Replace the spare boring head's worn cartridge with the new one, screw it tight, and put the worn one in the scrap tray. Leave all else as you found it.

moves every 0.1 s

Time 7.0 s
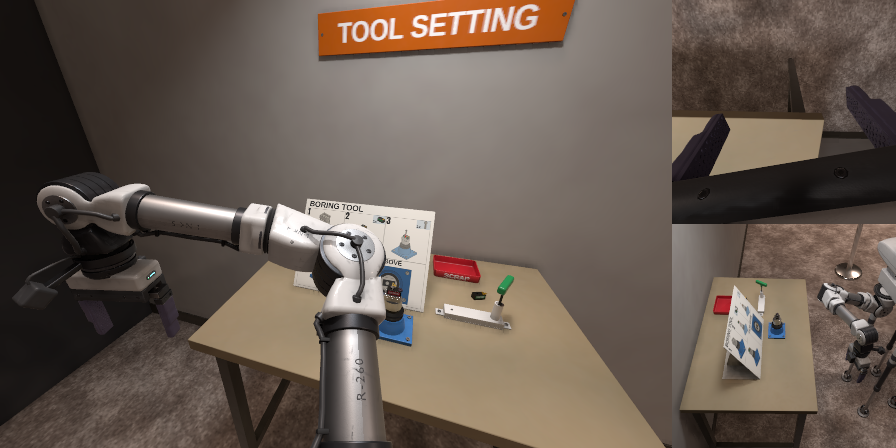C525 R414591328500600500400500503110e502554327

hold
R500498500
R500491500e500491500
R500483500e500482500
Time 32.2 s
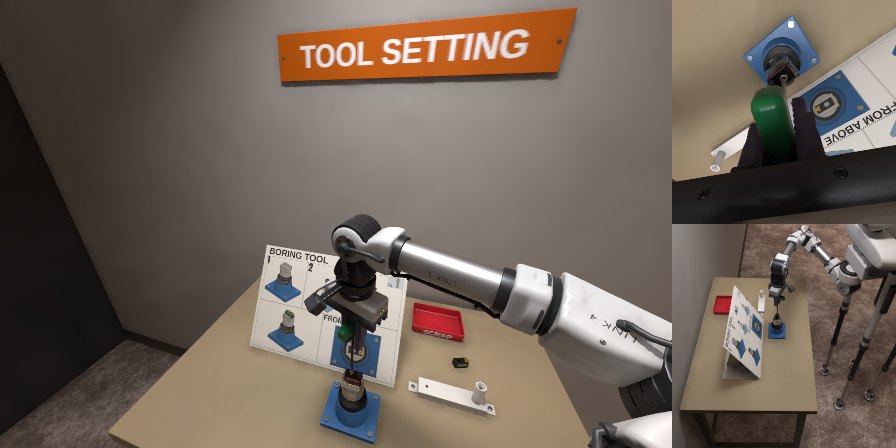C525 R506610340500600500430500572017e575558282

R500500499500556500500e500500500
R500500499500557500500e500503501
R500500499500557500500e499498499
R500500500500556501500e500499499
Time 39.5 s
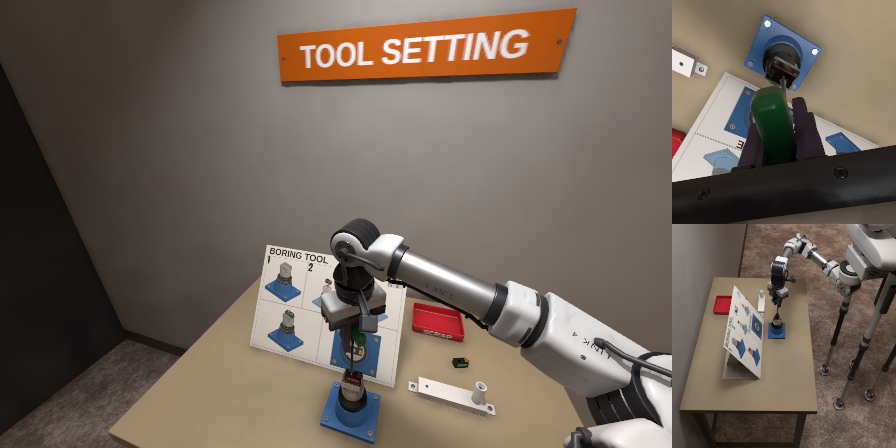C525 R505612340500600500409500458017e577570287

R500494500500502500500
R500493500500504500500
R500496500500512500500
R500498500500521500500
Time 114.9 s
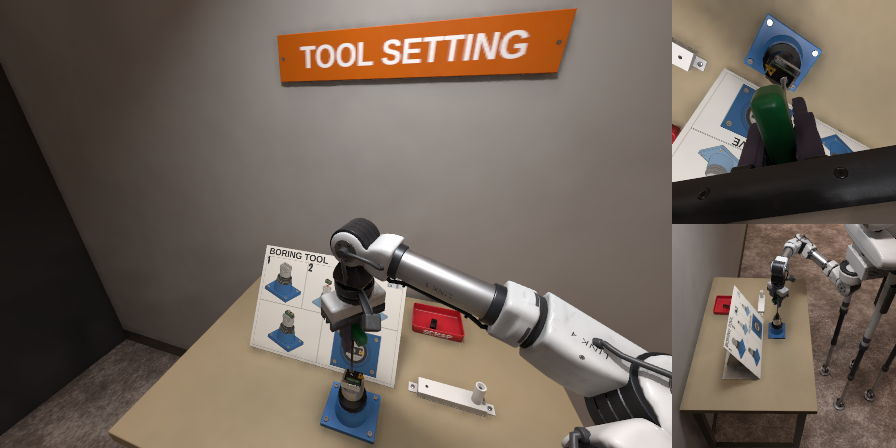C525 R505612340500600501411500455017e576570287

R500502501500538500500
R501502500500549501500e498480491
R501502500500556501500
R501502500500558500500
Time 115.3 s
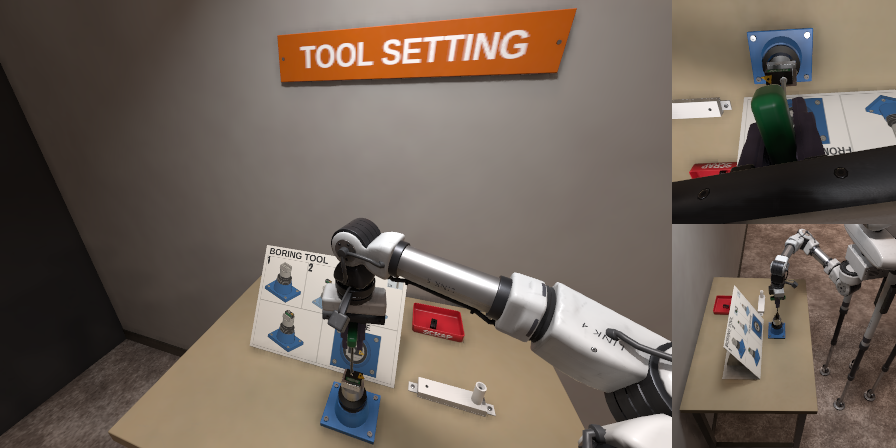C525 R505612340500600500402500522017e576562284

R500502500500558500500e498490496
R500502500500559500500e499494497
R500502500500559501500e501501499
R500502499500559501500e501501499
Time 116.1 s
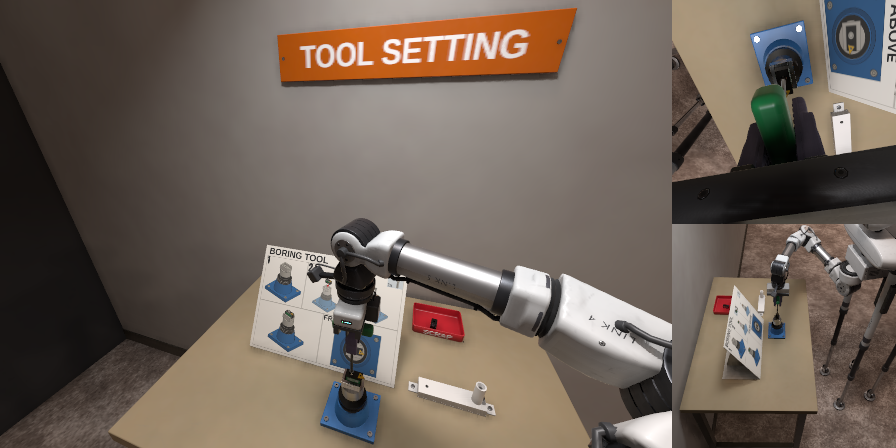C525 R506612339501600500539500592017e575558282

R499502500500558501500e501502500
R499502500500558501500e501505502
R499502500500559500500e500500500
R499502500500559501500e500501500
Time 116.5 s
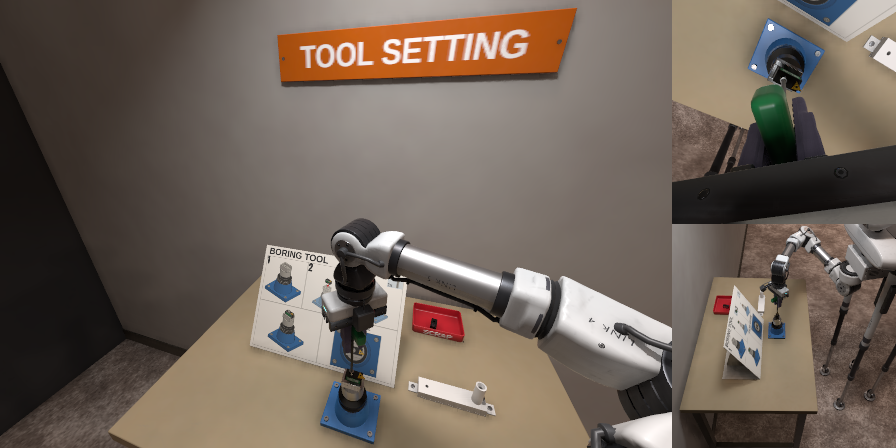C525 R505612339500600500595500530017e575559282

R499502501500559501500e500499500
R499502501500559500500e500503503
R498502501500559500500e499498500
R499502501500558500500e500500500
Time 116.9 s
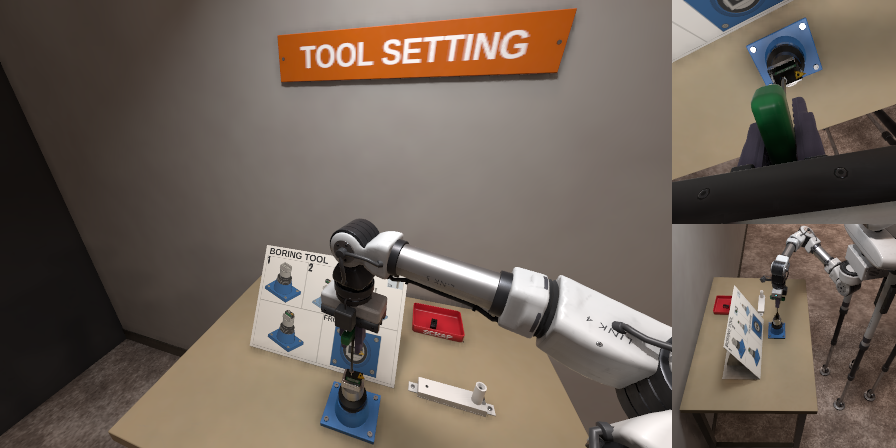C525 R505612339500600500584500446017e575558282

R499502501501558501500e501501499
R500502502500555501500e501505502
R500502502500549501500
R500502501500536500500e498492497
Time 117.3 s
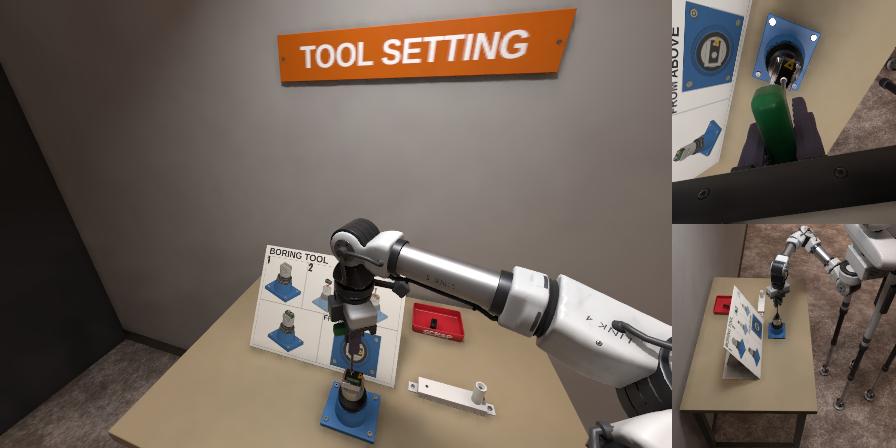C525 R505612339500600500519500402017e575558282

R500502501501522500500
R500502501500511500500
R500502501500504500500
hold
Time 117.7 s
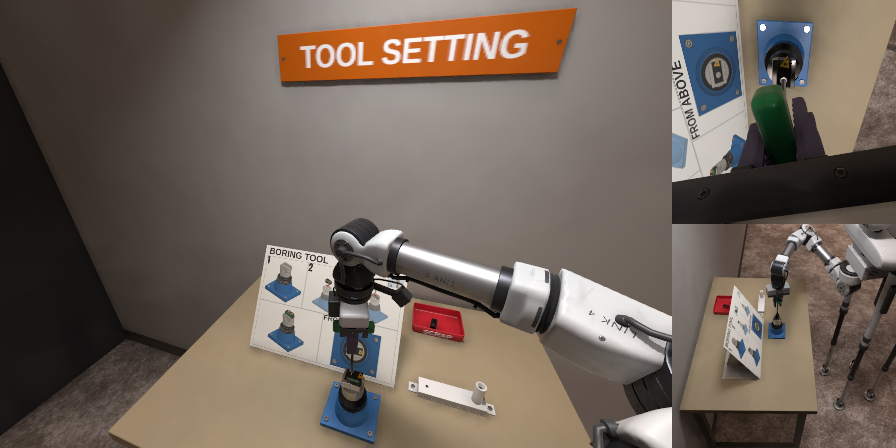C525 R505612340500600500498500400017e574556281

hold
R500499501
R500497501
R500494500501499500500
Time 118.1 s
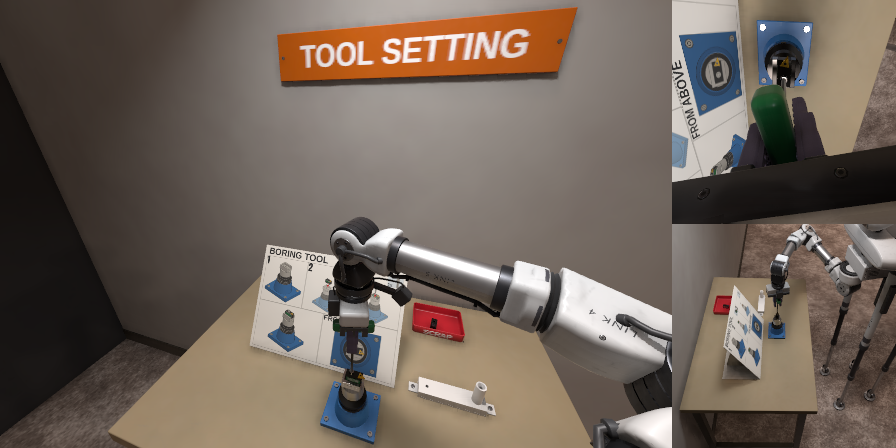C525 R505611339500600499498499400017e574555281

R500493500501496500500
R500496500500488500500
R500499500500479500500
R500501500500467500500
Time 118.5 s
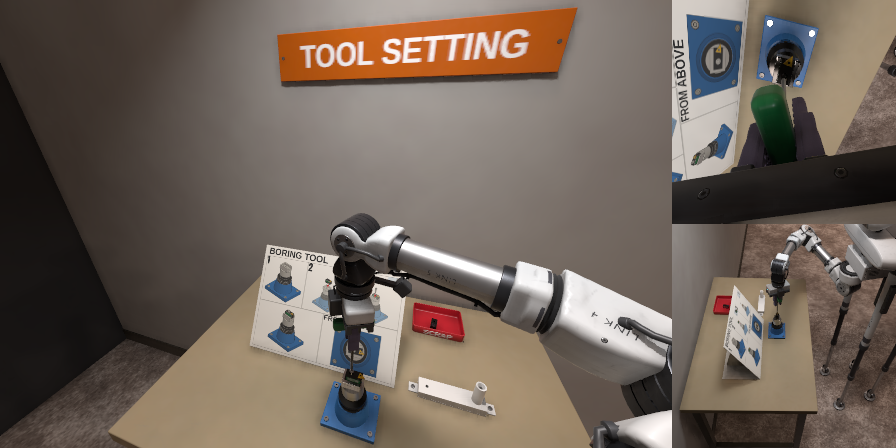C525 R505610339499600500522500402017e575557281

R500500499500457499500e504521509
R500500499500450499500
R500500499500445500500
R501500500500444500500e502510503
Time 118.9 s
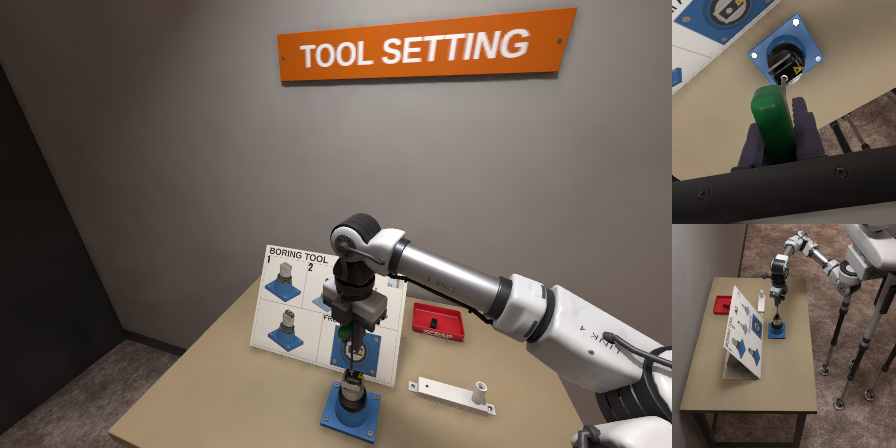C525 R505610339499600500584500446017e576566285

R501500500500444500500e500504502
R500500499500444499500e500498500
R500500500500443500500e500501501
R501500500500443500500e500499499
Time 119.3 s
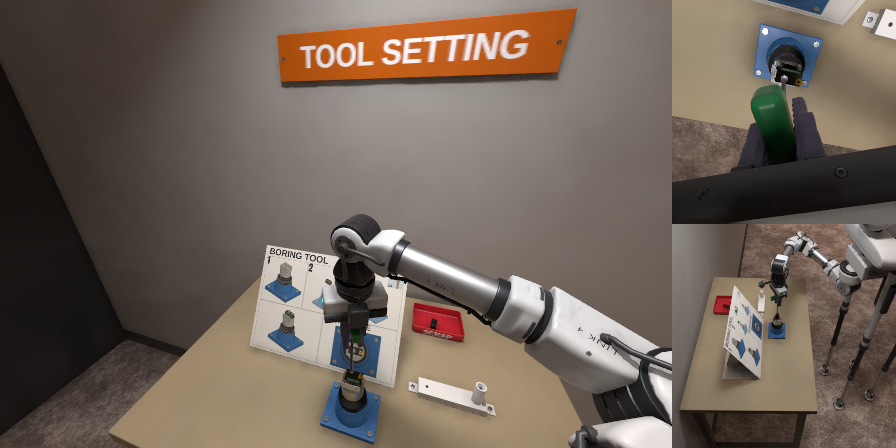C525 R505610339500600500596500527017e576567286

R501500500500443500500e500502500
R501500500500444500500e500498499
R500500501500444500500e500501501
R500500501500443500500e500498499
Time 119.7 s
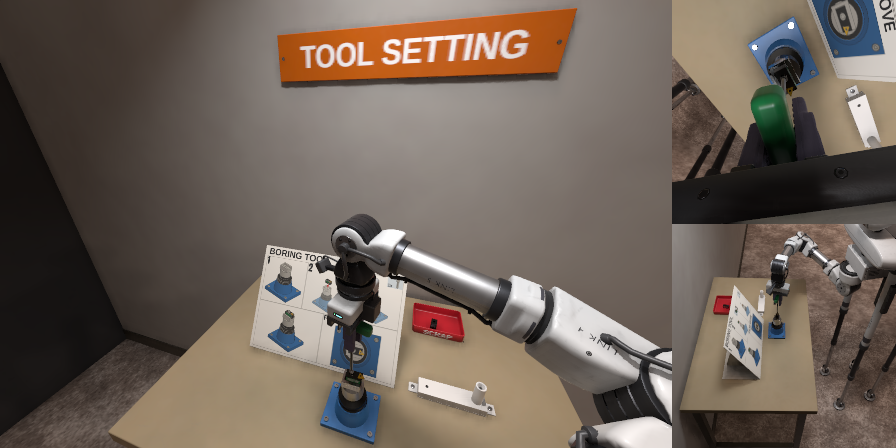C525 R505610339500600500543500590017e576567286

R500500501500443500500e500500500
R501499500500444500500e500498499
R500500500500444500500e500502501
R500500501500443500500e500498499
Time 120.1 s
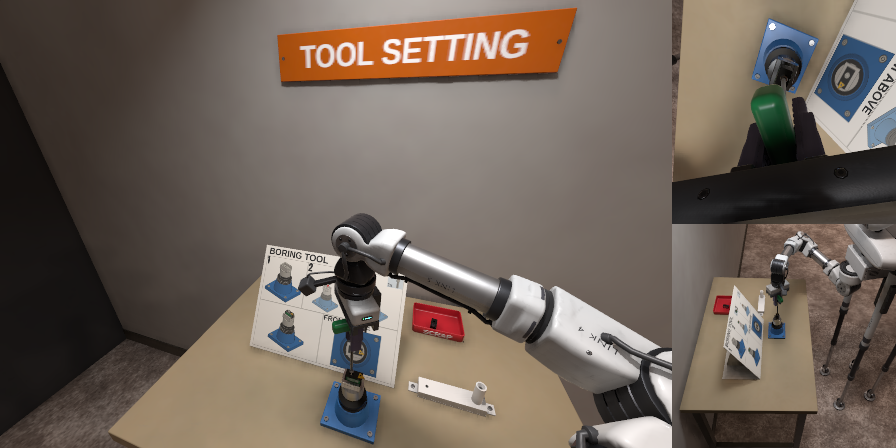C525 R505610340500600500460500592017e576567286

R499500501500443500500e500501501
R499500500500443500500e500503502
R499500500500443500500e500501501
R500500501500444499500e500499500
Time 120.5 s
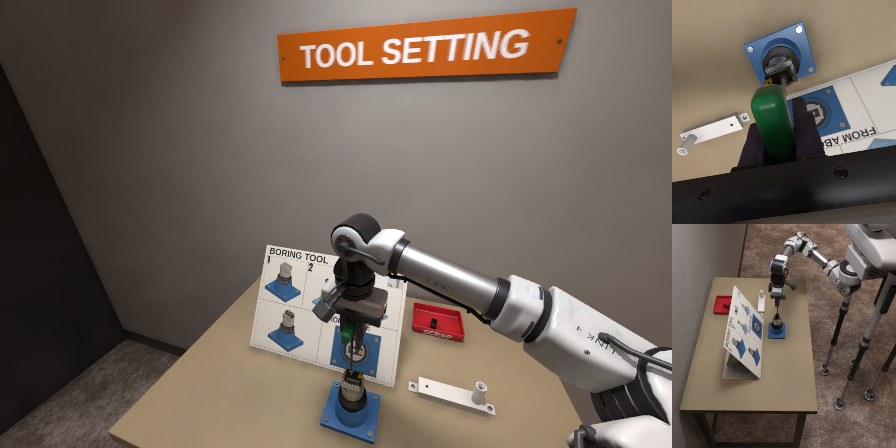C525 R505610340500600500405500530017e576567286

R500500501500445499500e500499500
R499500500500449500500
R499500500500456500500
R500501500500467500500
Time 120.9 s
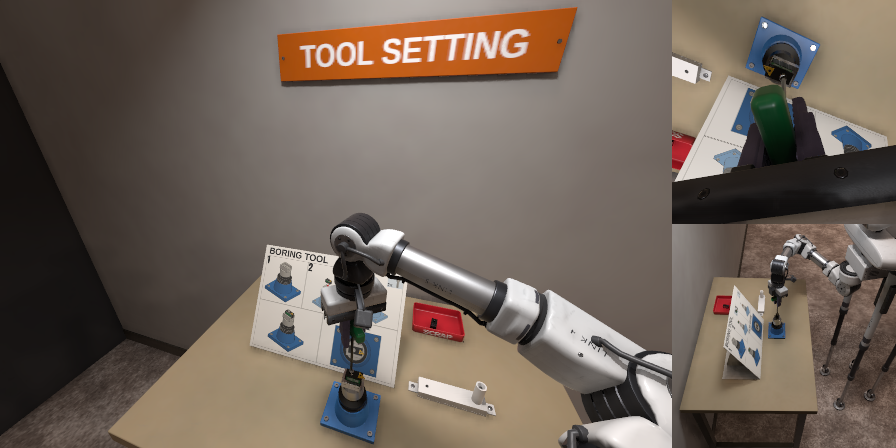C525 R505610340500600500408500460017e576570287

R500501500500478500500
R499500500500489500500
R500500500500496500500
hold
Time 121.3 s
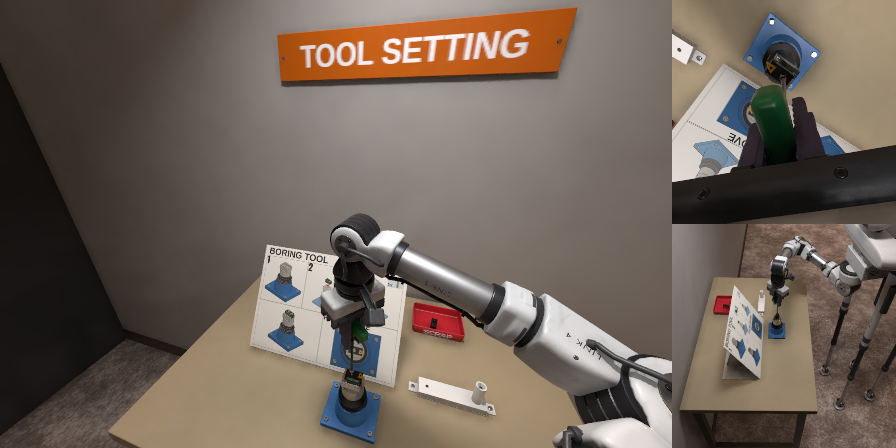C525 R505610340500600500415500447017e576573288

hold
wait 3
R500501499
R500502499
R500504500e501498498
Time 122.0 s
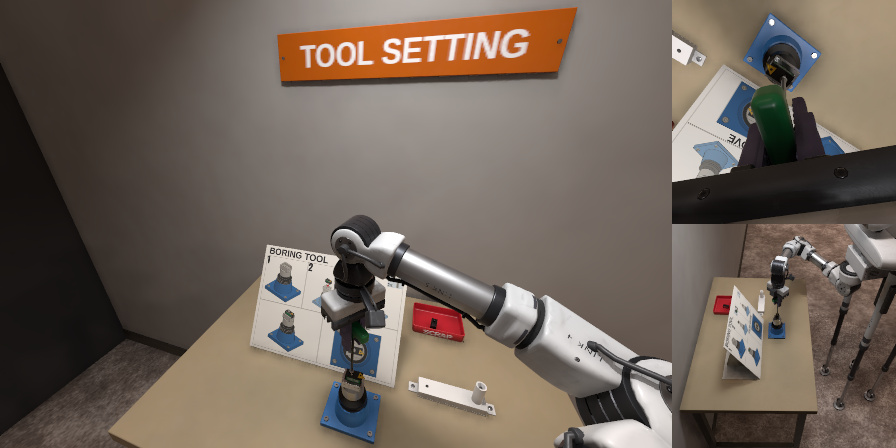C525 R505611340500600500415500447017e576573288

R500505500
R500504500500504500500
R500502500500510500500
R500502500500523500500
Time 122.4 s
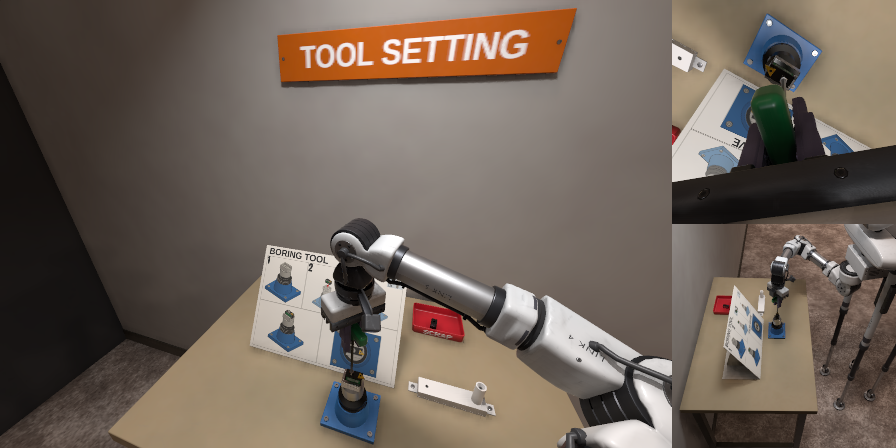C525 R505612340500600501410500457017e577573288

R500502500500537500500
R501502500500549500500
R501502500500556501500
R501502500500558501500
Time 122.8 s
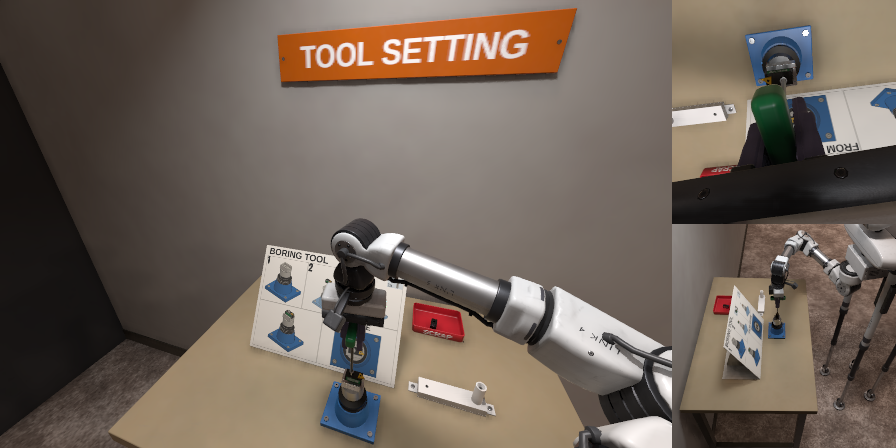C525 R505612340500600501404500529017e576566285

R501502500499558500500e495474491
R501502500499559500500e496481493
R501502499500559500500e499493496
R500502499500559500500e501503501
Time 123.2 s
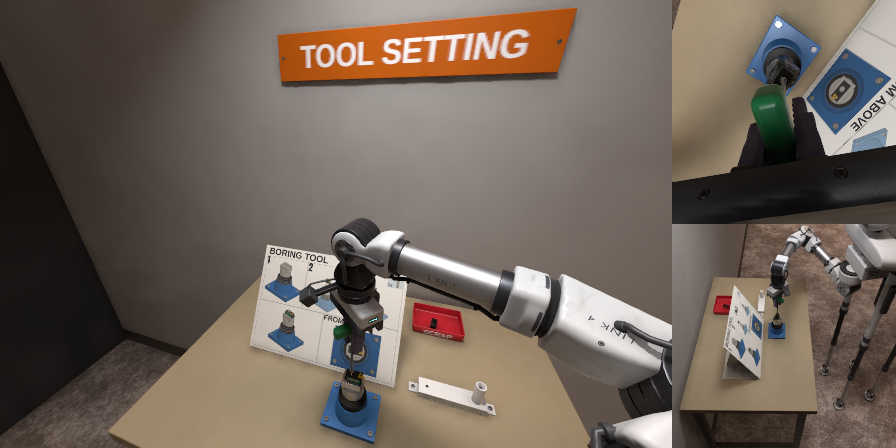C525 R506612340500600500461500592017e575559282

R500502499500559501500e501501499
R500502499500559501500e501503500
R500502499500559500500e500498499
R499502500500559500500e500501501
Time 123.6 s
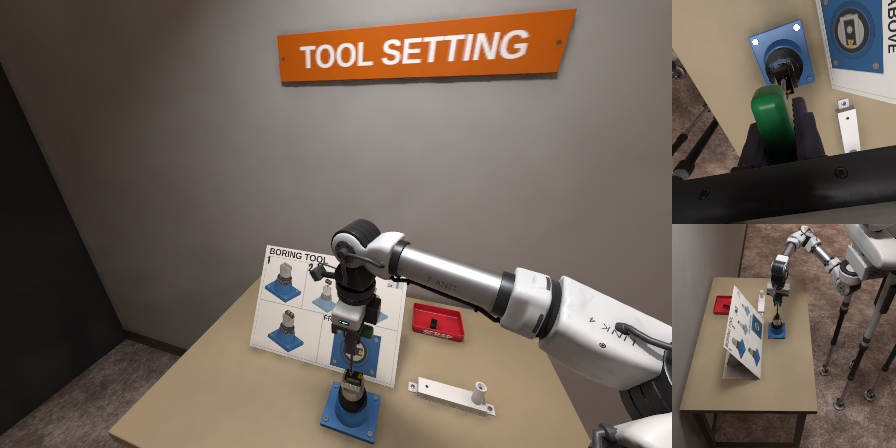C525 R506612339500600500546500589017e575559282

R499502500500559501500e500501500
R499502500500559501500e501503500
R499502500500559501500e500499499
R499502500500559500500e500500500
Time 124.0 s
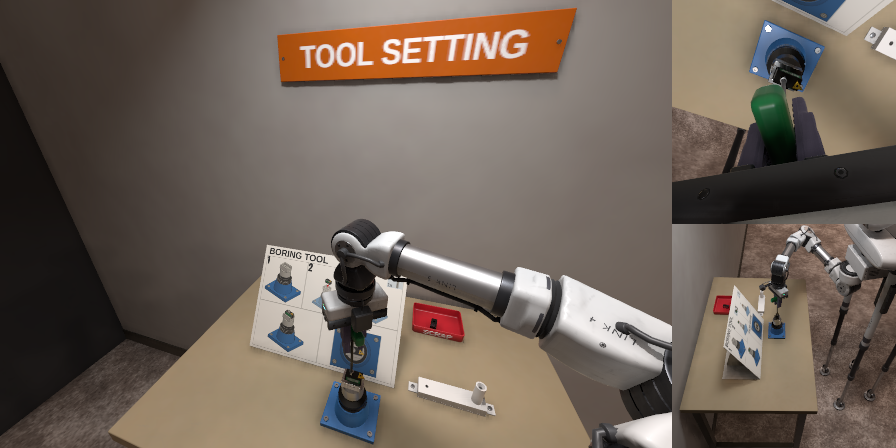C525 R505612339500600500598500521017e575559282

R499502500500559500500e501504502
R499502501500559501500e500501501
R499502501500559501500e500503502
R499502501500559500500e499499500
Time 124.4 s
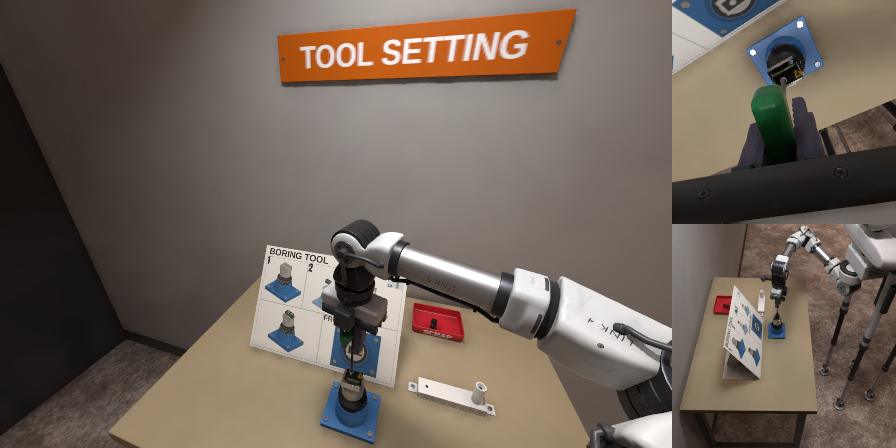C525 R505612339500600500579500438017e575559282

R499502501500558500500e500502501
R499502501500555500500e500499500
R499502501500549501500e500498499
R500502501500536501500e501504501
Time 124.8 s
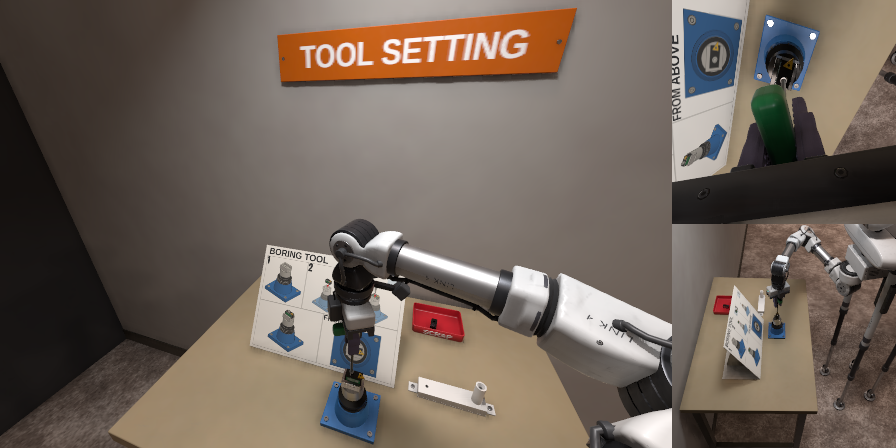C525 R505612339500600500514500401017e575558282

R500502501500523500500e501506503
R500502501500512500500
hold
hold
R500499500
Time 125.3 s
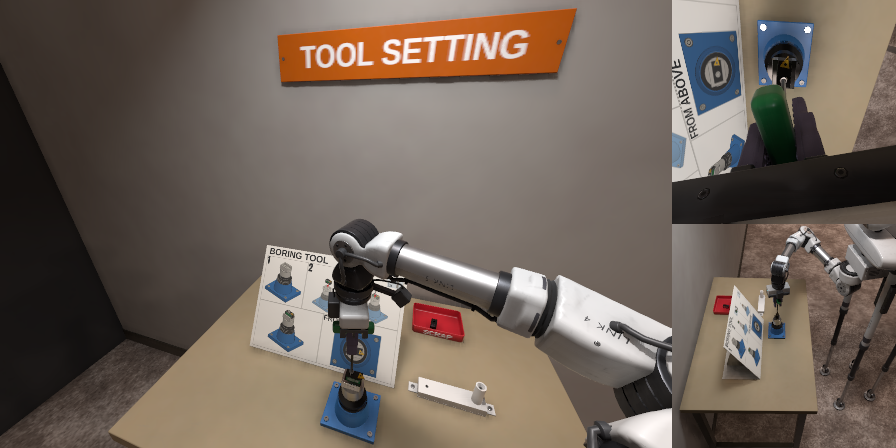C525 R505612339500600500499500400017e575559283

R500497500
R500494500500499500500
R500493500500496500500
R500496500500488500500
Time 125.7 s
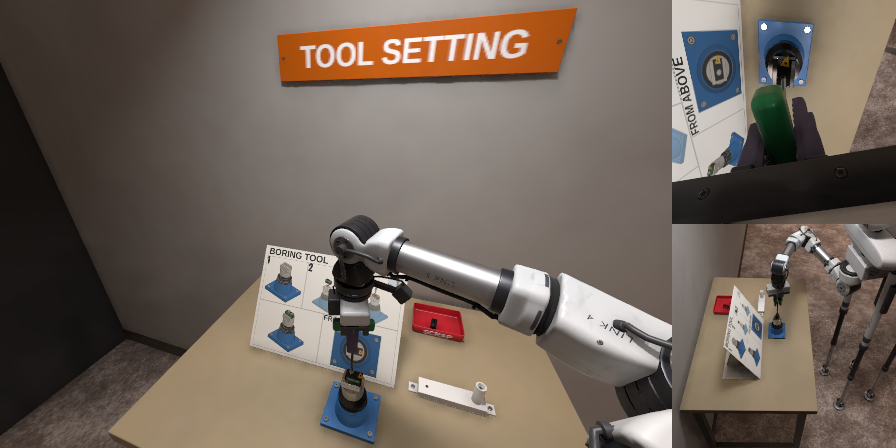C525 R505610339500600500502500400017e575559282

R500499500500479500500
R500500500500467500500
R500500500500457500500
R500500499500450500500
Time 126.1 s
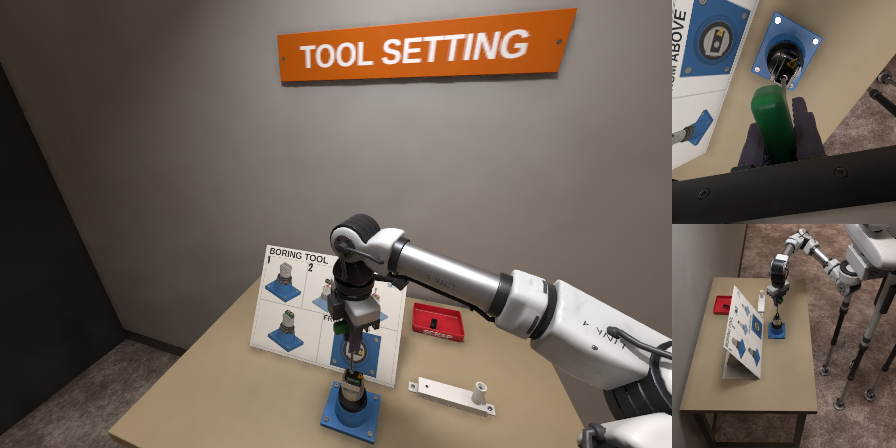C525 R505610339500600500547500412017e576564284

R500500499500446500500e502510503
R500500499500444499500
R501500500500443499500e500499500
R501501500500443500500e501501499
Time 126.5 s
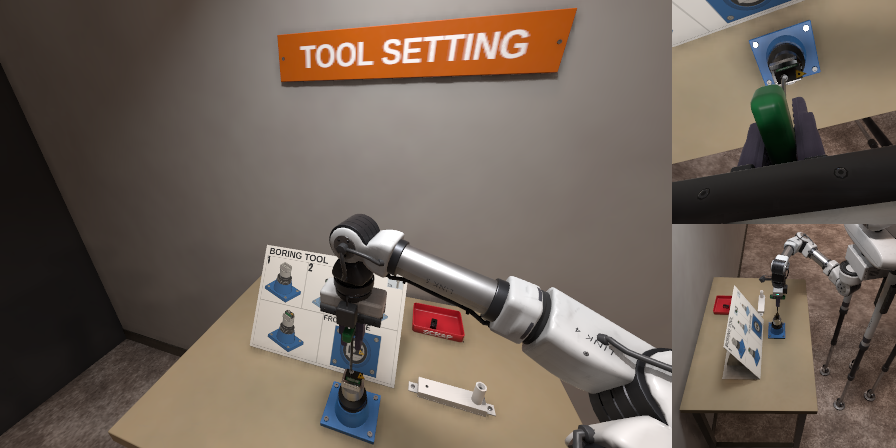C525 R505610339500600500597500476017e576567286

R501500500500444500500e501497497
R500500500500444500500e500502501
R501499500500443500500e500497498
R501500501500443500500e501502500
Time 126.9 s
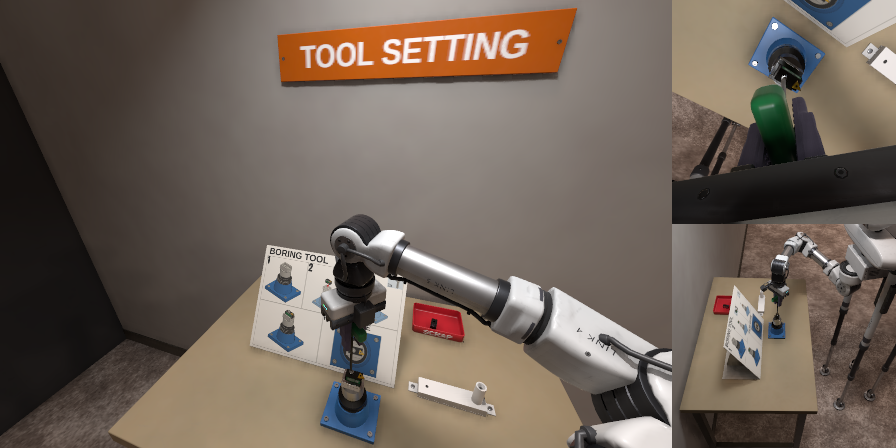C525 R505610339500600500582500557017e576567285

R501500501500444500500e500498499
R500500501500444500500e500502501
R500500500500443500500e500498499
R500500500500443500500e500502501
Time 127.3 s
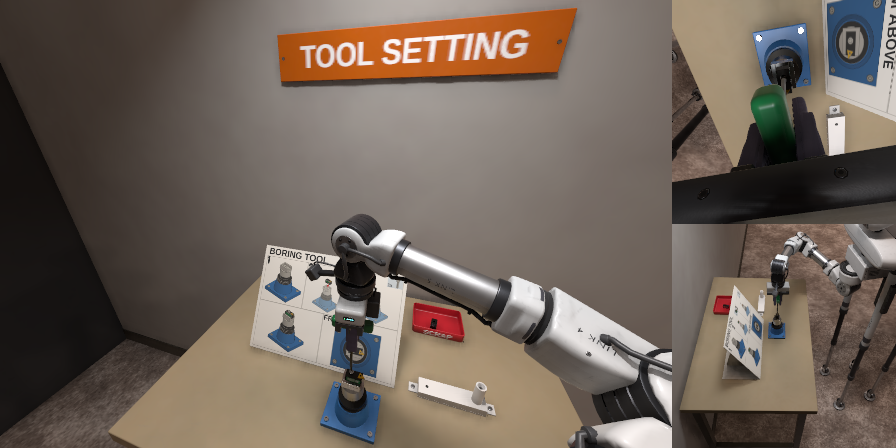C525 R505610339500600500511500599017e576567285

R500499501500443500500e499496499
R499500501500443500500
R500500501500444500500e500501501
R500500500500444500500e500500500
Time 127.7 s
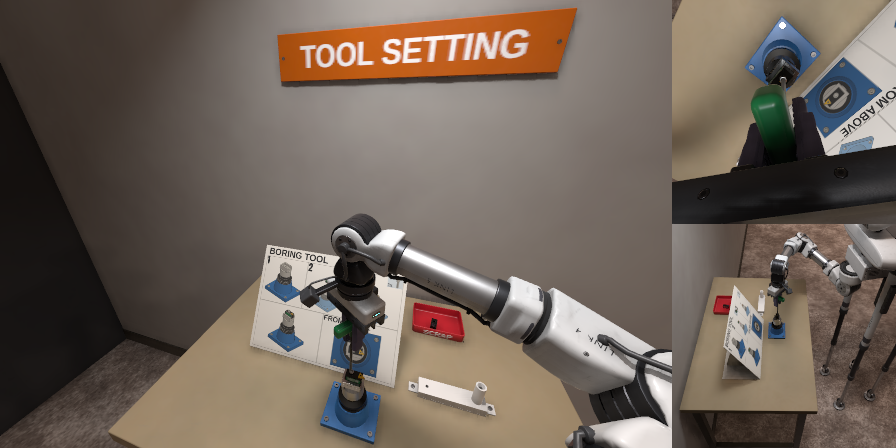C525 R505610340500600500432500574017e576568286

R500500500500443499500e499497500
R499500500500443499500e499500502
R499500500500445500500e500498499
R499500500500449500500e500498499
